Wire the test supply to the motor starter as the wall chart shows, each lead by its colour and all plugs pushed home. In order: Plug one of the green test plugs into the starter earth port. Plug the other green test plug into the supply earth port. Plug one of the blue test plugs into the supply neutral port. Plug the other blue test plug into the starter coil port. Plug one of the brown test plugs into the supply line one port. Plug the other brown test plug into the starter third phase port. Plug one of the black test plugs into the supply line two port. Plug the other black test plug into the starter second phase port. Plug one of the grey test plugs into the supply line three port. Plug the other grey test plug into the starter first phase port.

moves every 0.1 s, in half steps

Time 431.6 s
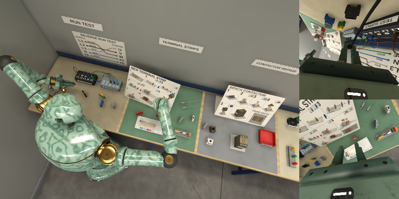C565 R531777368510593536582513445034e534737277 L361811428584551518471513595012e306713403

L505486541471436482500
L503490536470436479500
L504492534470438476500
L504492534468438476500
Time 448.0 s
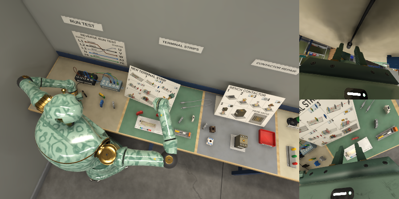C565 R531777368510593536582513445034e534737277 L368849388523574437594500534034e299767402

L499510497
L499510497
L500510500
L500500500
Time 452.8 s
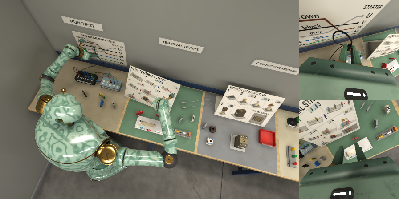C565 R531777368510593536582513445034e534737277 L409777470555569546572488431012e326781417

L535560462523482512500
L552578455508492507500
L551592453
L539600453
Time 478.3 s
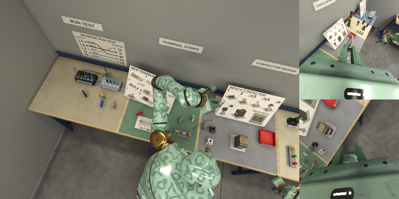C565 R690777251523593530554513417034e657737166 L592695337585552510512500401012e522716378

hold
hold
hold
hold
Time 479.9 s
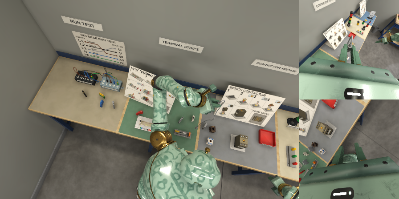C565 R690777251523593530554513417034e657737166 L592695337585552510512500401012e522716378

hold
hold
hold
hold
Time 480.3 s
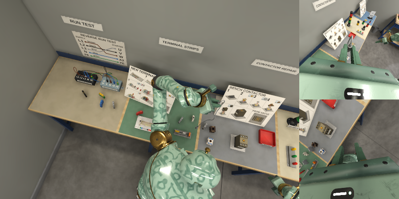C565 R690777251523593530554513417034e657737166 L592695337585552510512500401012e522716378

B498501501
B491505505
B482510511
B473515517
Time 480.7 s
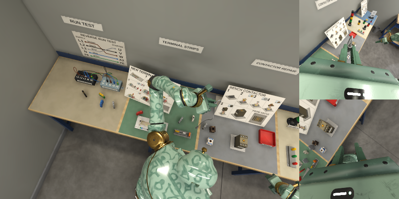C565 R687778253522593530556513418034e654737167 L587695337584553512514500401012e516716377

B466519521
B460522524
B457523526
B456523526
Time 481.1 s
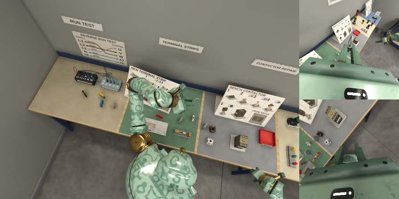C565 R663777262520593532562513423034e640737174 L557695338583552518522500402012e487716373

B457523526
B461522524
B467519521
B474514516
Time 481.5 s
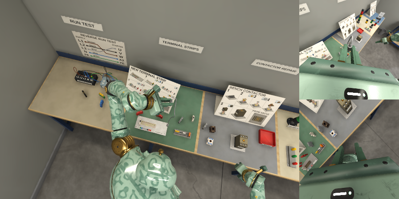C565 R643777269518593533567513427034e626737180 L531694338582552524528500404012e459717367

B482509510
B492505505
B499503502
B501506503
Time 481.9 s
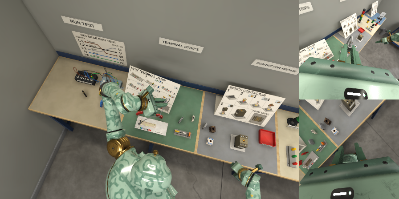C565 R639777271518593533568513428034e622737181 L527695337581552525530500405012e451716366

B500512506
B499519510
B498524513
B498528515
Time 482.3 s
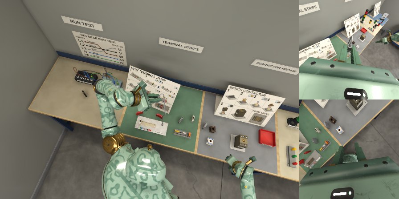C565 R633777279517593534570513430034e618737190 L519694343581552528532500405012e442716369

B498533517
B498538520
B498542522
B497545524
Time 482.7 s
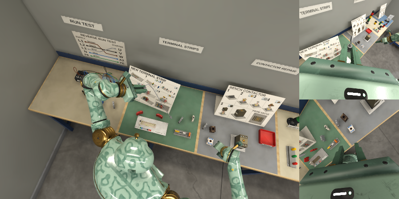C565 R617777302514593535575513435034e610737208 L499695358579552533539500408012e423716377

B497548526
B497550527
B497553528
B496555529
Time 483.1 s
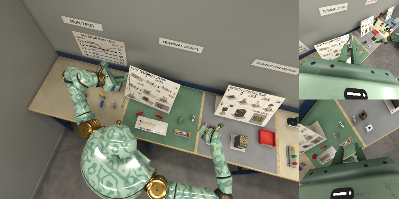C565 R595777327511593536580513442034e596737233 L473695373575552539546500411012e397716386

B496555529
B497555529
B497555530
B496555530
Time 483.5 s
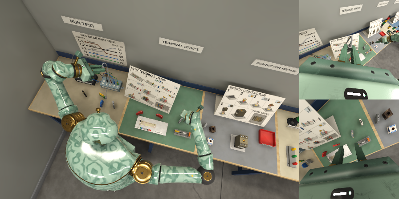C565 R569777352508593537585513449034e579737258 L443695387572552546554500416012e366716393

B496553528
B497551527
B497548526
B497546524
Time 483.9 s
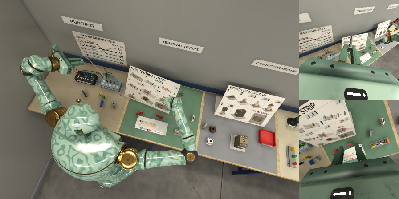C565 R544777372505593537589513456034e561737280 L415695397568552552561500421012e338717396

B498542522
B498538520
B498533518
B498529516
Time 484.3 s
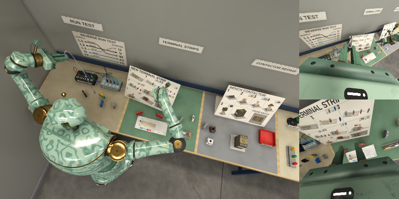C565 R524777386503593537591513461034e546737296 L395695403565552556565500424012e316717398

B499524513
B499519510
B500513507
B500507504
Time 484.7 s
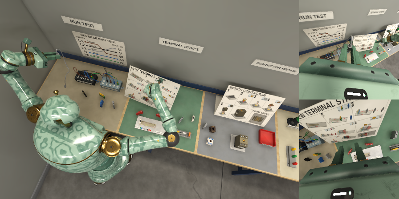C565 R515777392502593538592513464034e538737303 L385695405563552557567500426012e305717398

hold
hold
hold
hold
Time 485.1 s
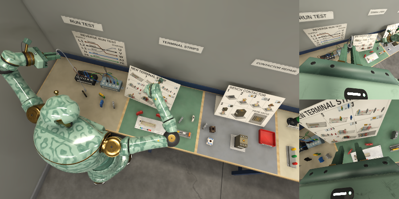C565 R515777392502593538592513464034e538737304 L385695405563552557568500426012e304716398

hold
hold
L501498498
hold
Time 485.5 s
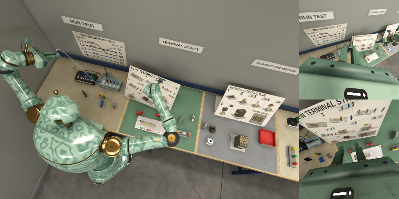C565 R515777392502593538592513464034e538737304 L385694405563552557568500426012e305716398

hold
hold
hold
hold
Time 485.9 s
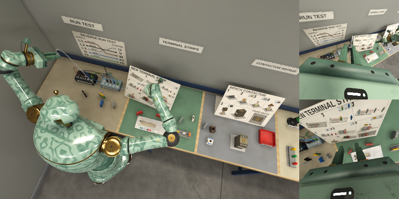C565 R515777392502593538592513464034e538737304 L385694405563552557568500426012e305716398

hold
hold
hold
hold
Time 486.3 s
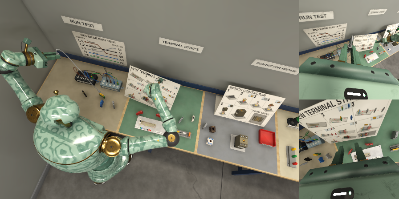C565 R515777392502593538592513464034e538737304 L385694405563552557568500426012e305716398

hold
hold
hold
hold
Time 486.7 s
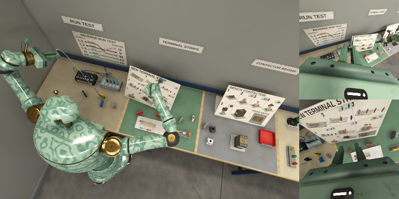C565 R515777392502593538592513464034e538737304 L385694405563552557568500426012e305716398

hold
hold
hold
hold
